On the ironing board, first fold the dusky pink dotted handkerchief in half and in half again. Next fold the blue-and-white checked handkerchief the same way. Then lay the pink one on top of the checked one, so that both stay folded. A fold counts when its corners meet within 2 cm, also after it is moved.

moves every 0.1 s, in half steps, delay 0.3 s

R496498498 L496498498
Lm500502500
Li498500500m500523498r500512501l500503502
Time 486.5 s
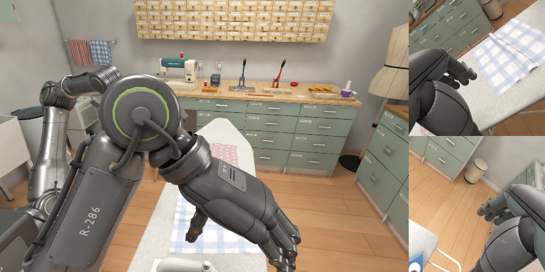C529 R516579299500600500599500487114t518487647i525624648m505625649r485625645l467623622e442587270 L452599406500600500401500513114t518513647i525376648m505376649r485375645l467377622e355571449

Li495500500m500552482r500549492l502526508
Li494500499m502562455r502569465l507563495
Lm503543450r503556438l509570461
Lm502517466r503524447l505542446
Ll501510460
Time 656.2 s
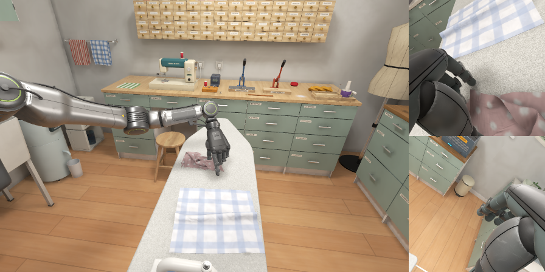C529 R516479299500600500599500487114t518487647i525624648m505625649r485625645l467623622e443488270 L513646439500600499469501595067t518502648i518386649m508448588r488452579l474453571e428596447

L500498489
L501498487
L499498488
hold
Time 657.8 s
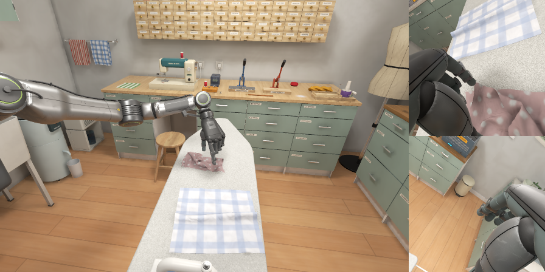C529 R516479299500600500599500487114t518487647i525624648m505625649r485625645l467623622e442488270 L507637448500600499458501591068t518502648i518386649m508448588r488452579l474453571e418591458

L481492524502492501500
hold
L496496500
L496496498500500500500
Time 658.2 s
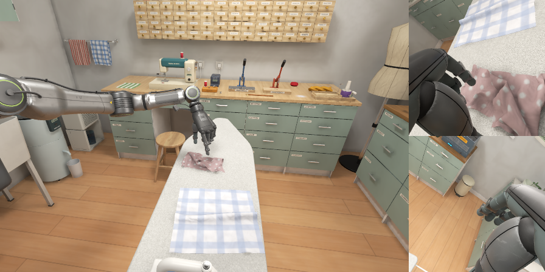C529 R516479299500600500599500487114t518487647i525624648m505625649r485625645l467623622e443488270 L499634460500600499447501585068t518502648i518386649m508448588r488452579l474453571e407585467

hold
hold
L496500498500502500500t500498500i500502500
L496502498t500495500i500505500
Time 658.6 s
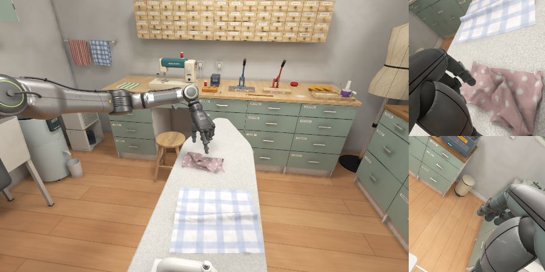C529 R516479299500600500599500487114t518487647i525624648m505625649r485625645l467623622e443488270 L498634461500600500446500584068t518502648i518386649m508448588r488452579l474453571e406584467

L496504498500504500500t500492500i500508500
L495504498500504500500t500490500i500510500
L495504498500504500500t500489500i500510500
L495502498500504500500t499489500i499510500
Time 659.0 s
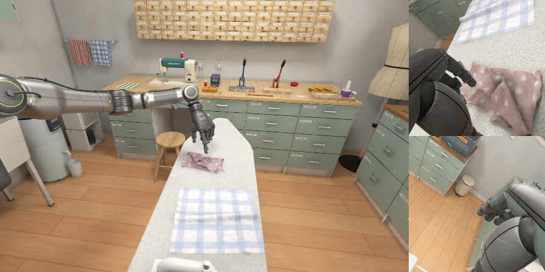C529 R516479299500600500599500487114t518487647i525624648m505625649r485625645l467623622e443488270 L498634462500600500447500585062t518498648i518390649m508448588r488452579l474453571e406584467

L495502498500504500500t499490500i499510500
L495502496500506500500t500490500i500511500
L495504496t500491500i500511500
L495504496501506498500t500491500i500507500
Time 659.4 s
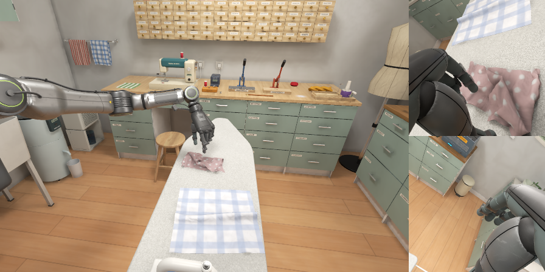C529 R516479299500600500599500487114t518487647i525624648m505625649r485625645l467623622e443488270 L497635462500600499448500586042t518485648i518403649m508448588r488452579l474453571e406585467

L495504498t500496500i500505500
L495504498500504500500t500497500i500504500
L495502498500504500500t501500500i500502500
L495502498500504500500t501495499i501506499m500500499r500500498l501500499
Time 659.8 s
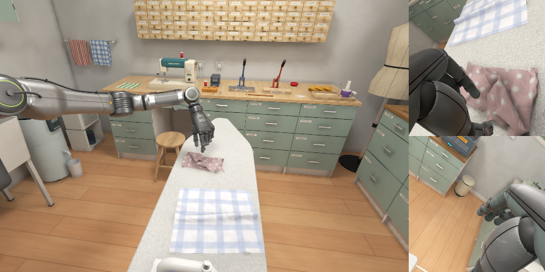C529 R516479299500600500599500487114t518487647i525624648m505625649r485625645l467623622e443488270 L497636461500600499451500587025t517474648i518415649m508448588r488452579l474453571e407585466

L495502498502506501500t500499500i500501500m499500500r500500499
L495504498t500498500i500502500
L495504498500506500500t500494499i500506499m500500499r500500499l500500499
L495504498t500499500i500499500m500500501r500500501l500500501
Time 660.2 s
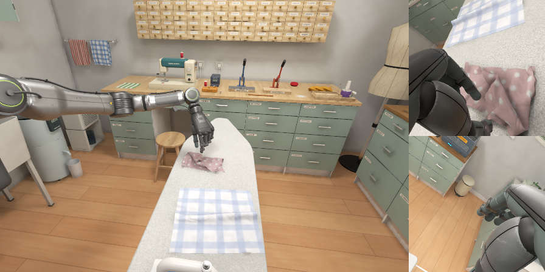C529 R516479299500600500599500487114t518487647i525624648m505625649r485625645l467623622e443488270 L497637461500600499453501588019t518471648i519420649m508448588r488452578l475453571e407586466

L495504498500504500500l500500501
L493504495500504500500
L495504496500504500500i499499500
L495504498501506498500
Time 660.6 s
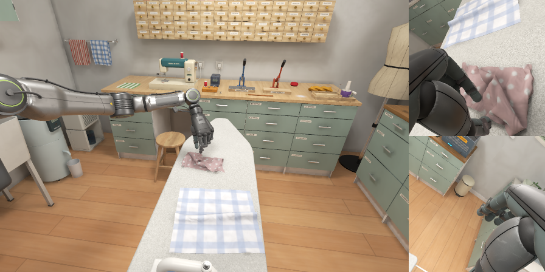C529 R516479299500600500599500487114t518487647i525624648m505625649r485625645l467623622e443488270 L496638461500600499455500589016t518468648i519421649m507448588r488452578l475453571e408587465

L495504498
L495504498500504500500
L493504497500504500500
L495502498500506500500
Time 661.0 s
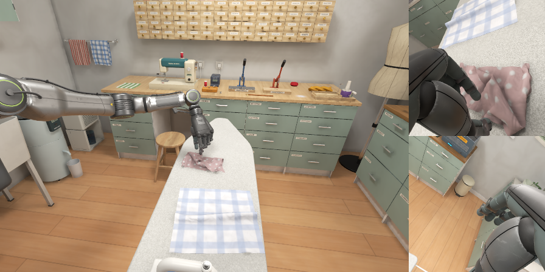C529 R516479299500600500599500487114t518487647i525624648m505625649r485625645l467623622e443488270 L496640461500600500458500591018t518469648i518419649m507448589r488452579l475453571e408587465

L495502498
L495502498500506500500
L495504498
L495504498502506501500
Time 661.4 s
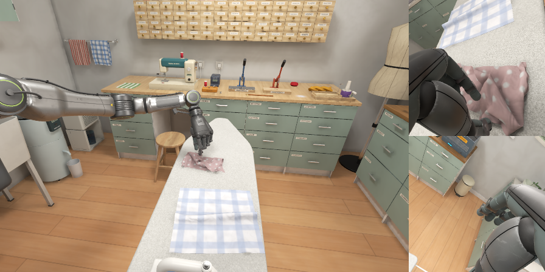C529 R516479299500600500599500487114t518487647i525624648m505625649r485625645l467623622e443488270 L496641461500600499460500592018t518469648i518419649m507448589r488452579l475453571e409588464

L495506498
L495508498
L497510497500502500500
L497510497
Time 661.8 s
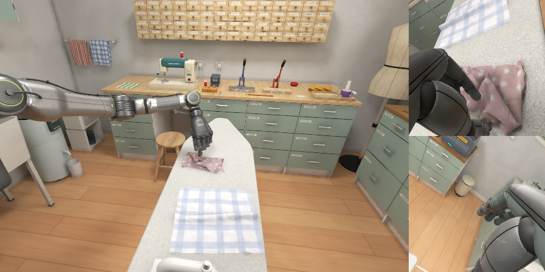C529 R516479299500600500599500487114t518487647i525624648m505625649r485625645l467623622e443488270 L495642461500600500463500593018t518469648i518419649m507448589r488452579l475453571e409588464

L497510497
L496510498
L496512498
L496512498
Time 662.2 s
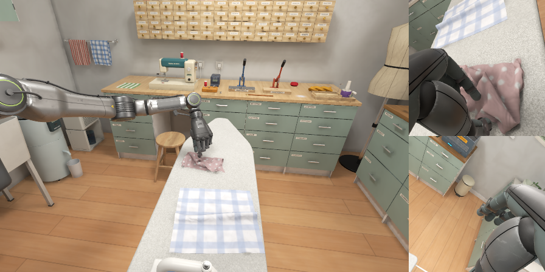C529 R516479299500600500599500487114t518487647i525624648m505625649r485625645l467623622e443488270 L495644461499600500464500593018t518469648i518419649m507448589r488452579l475453571e410589463

hold
hold
hold
L496500498t500498500i500501500
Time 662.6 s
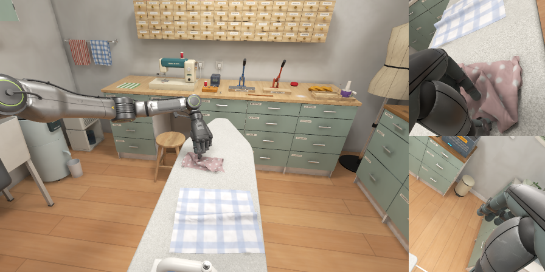C529 R516479299500600500599500487114t518487647i525624648m505625649r485625645l467623622e443488270 L495646461499600500464500593018t518469648i518419649m507448589r488452579l475453571e410591462

L496502500t500495500i500504500
L497504503
Lt500496500i500505500
L496504505t500496500i500506500
L496504505t500496500i500501500
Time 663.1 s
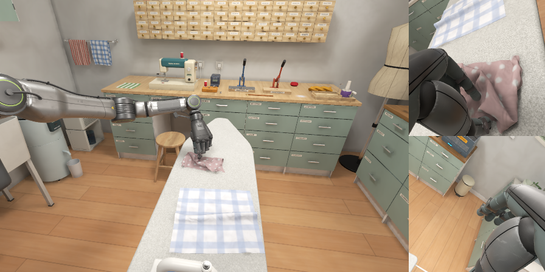C529 R516479299500600500599500487114t518487647i525624648m505625649r485625645l467623622e443488270 L495646460500600499464500593014t518466648i518420649m507448589r488452579l475453571e410591462

L495506507t500496500
L495506507t500496500
L493506506t500496500
L493506506t500496500
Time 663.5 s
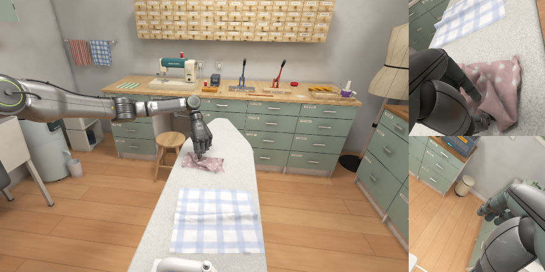C529 R516479299500600500599500487114t518487647i525624648m505625649r485625645l467623622e442488270 L495646461500600499464501593009t518461648i518420650m507448589r488452579l475453571e410591462

Lt499496500
L495506507t499496500
Lt500496500
Lt500496500
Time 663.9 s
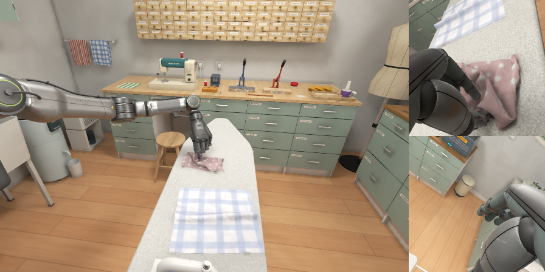C529 R516479299500600500599500487114t518487647i525624648m505625649r485625645l467623622e442487270 L495646461500600499464501593006t518456648i518418650m507448589r488452579l475453571e410591462

Lt500496500
L495504502t500496500
L495500502t500496500
L495494502i500505499
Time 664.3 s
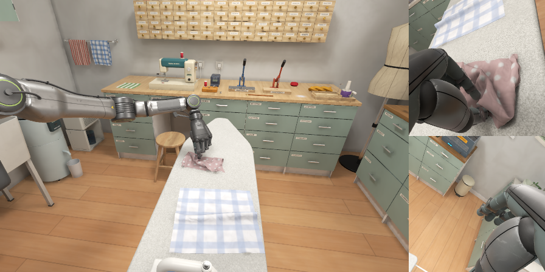C529 R516479299500600500599500487114t518487647i525624648m505625649r485625645l467623622e442487270 L494646462500600499464501593001t518452648i518417650m507448589r488452579l475453571e410590462

L492484499t500495498i501510498m500500498r500500499l500500499
L491472496t501491496i502514497m500500496r500500496l500500497
L488462493t501489495i502513496l501500497
L486460492i501510497m500500496r500500496l501499497
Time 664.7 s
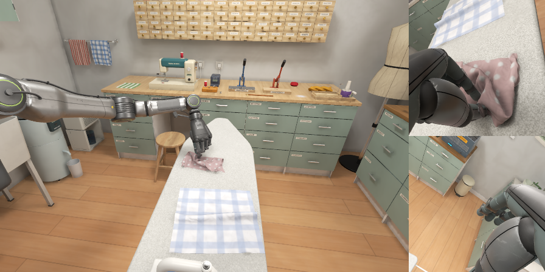C529 R516479299500600500599500487114t518487647i525624648m505625649r485625645l467623622e442487270 L494646462500600499464501593000t518447648i518420650m507448589r488452579l475453571e410590463

L490468493m500500496r500500497l501499497
L493480495m500500496r500500497l501499497
Lm500500496r500499497l500500497
Lm500500496r500499497l500500497
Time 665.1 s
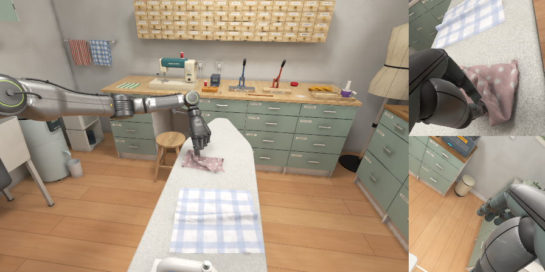C529 R516479299500600500599500487114t518487647i525624648m505625649r485625645l467623622e443488270 L493641462500600500464500593000t518444646i519427648m507448583r488452574l475453567e408588465

Lm500500496r500499497
Lm500500497r500499497l500499497
L495494498m500499497
L488486493r499499498
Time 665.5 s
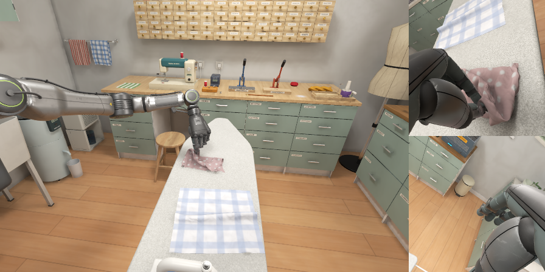C529 R516479299500600500599500487114t518487647i525624648m505625649r485625645l467623622e443488270 L493640461499600500464500593000t518444646i518427648m508448578r489452570l475452563e407587466

L479476484m500499499r499498499l500499499
L470468478
L465466471500498500500
L463472466498496499500r500499499
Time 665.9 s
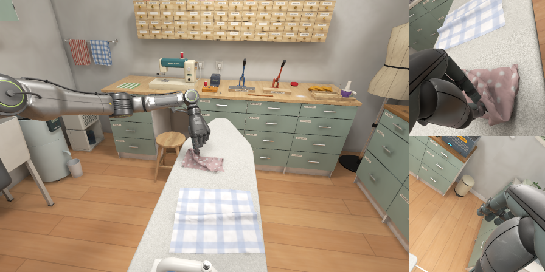C529 R516479299500600500599500487114t518487647i525624648m505625649r485625645l467623622e443488270 L492639461499600500464500593000t518444646i518427648m508447575r488450567l474451561e407587466

L461482461498494499500
L462496457498492499500
L463504455498492499500
L468512459500492500500
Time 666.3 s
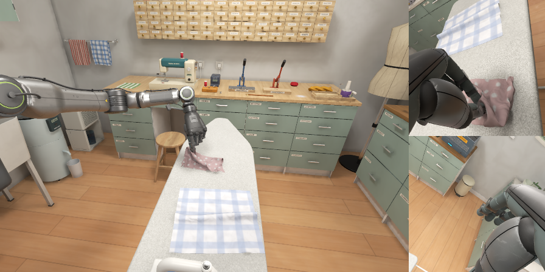C529 R516479299500600500599500487114t518487647i525624648m505625649r485625645l467623622e443488270 L487635457500600500463500593000t518444646i518427648m508447575r488449567l474450560e400583470

L471518461500492500500
L476524465500492500500
L479528469498492499500
L481530474498492499500
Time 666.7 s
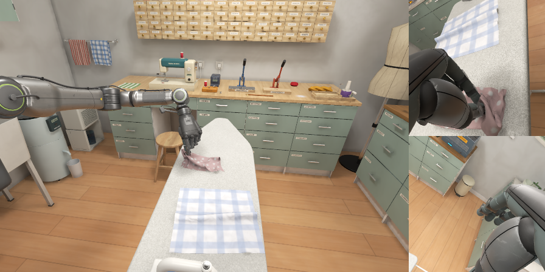C529 R516479299500600500599500487114t518487647i525624648m505625649r485625645l467623622e443488270 L482636450500600500459500591000t518444646i518427648m508447575r488449566l474450560e392582473

L484528477
L488522484500496500500
hold
hold
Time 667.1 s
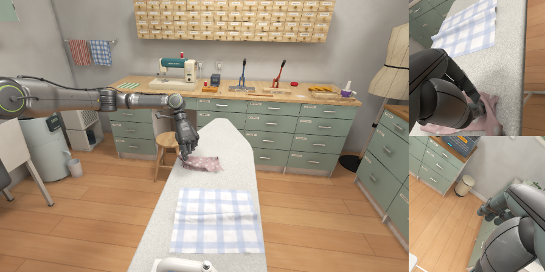C529 R516479299500600500599500487114t518487647i525624648m505625649r485625645l467623622e442488270 L479640446500600500455500589000t518444646i518427648m508447575r488449566l474450560e388583473

L497498497
hold
hold
hold
L498496499
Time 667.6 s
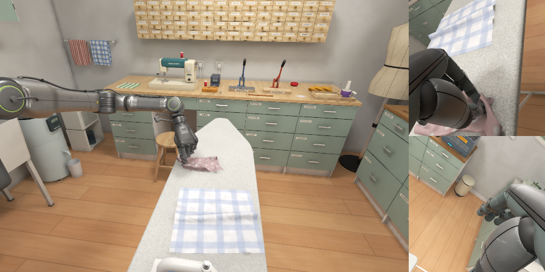C529 R516479299500600500599500487114t518487647i525624648m505625649r485625645l467623622e443488270 L479643444500600500454500589000t518444646i518427648m508447575r488449566l474450560e387585473

L498494499t501497499i501507499m500500502r500501502l501501502
Lt500508501i500504500m500501505r500502504l501502506
L496492498t500516502i500501501m500502511r500503509l501502509
L496492498t500516501i500499501m500501507r500501506l501502507
L496490498t500510501r500500503l500501505
L498478499t500503500m500500503r500500502
L498462499r500500502
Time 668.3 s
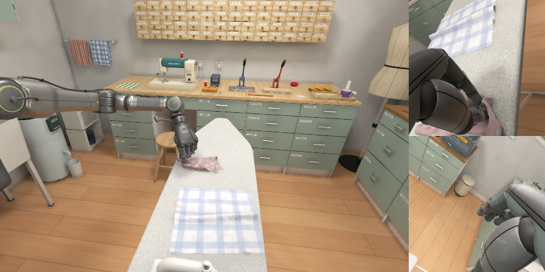C529 R516479299500600500599500487114t518487647i525624648m505625649r485625645l467623622e443488270 L479642444500600500454500589000t518455648i519428649m508449583r488452574l475453568e387585473

L503450503r500500502
L511446509m500499502r500500502
L529454524r500501502
L548466539
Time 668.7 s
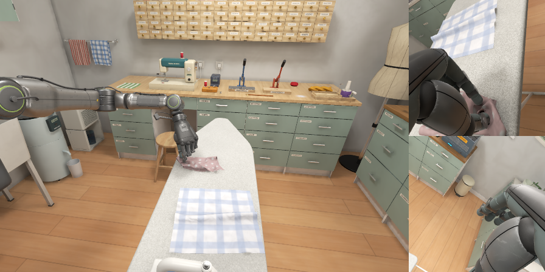C529 R516479299500600500599500487114t518487647i525624648m505625649r485625645l467623622e443488270 L479639445500600500454500589006t518461648i519427649m508449586r488451577l474454571e387583474

L564478553
L571486558
L564492553
L551492542
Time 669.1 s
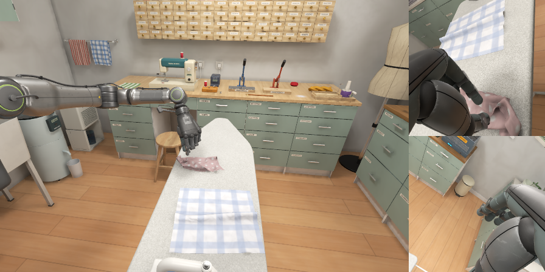C529 R516479299500600500599500487114t518487647i525624648m505625649r485625645l467623622e443488270 L483632449500600500454500589006t518461648i519427649m508448588r488452579l474454571e390579474

L531494525
hold
hold
hold
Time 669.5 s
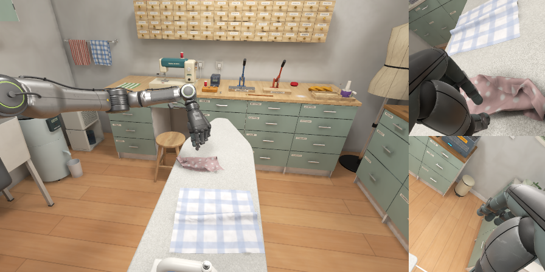C529 R516479300500600500599500487114t518487647i525624648m505625649r485625645l467623622e443488270 L494631457499600499454501589006t518461648i519427649m508448588r488452579l474454571e402583469

hold
hold
L497498497500490500500
L498498495500480500500
L496500489500466500500
